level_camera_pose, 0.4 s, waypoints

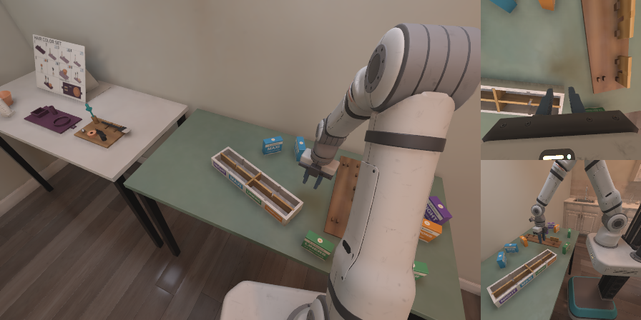R 246 648 485, -3 100 -3, 82 1 -57, 30. Base. Camera 1588, 0 74 67, 100 0 0
R561662371497600497582501443030 B500500500

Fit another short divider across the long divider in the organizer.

R598666353499600500590501456030
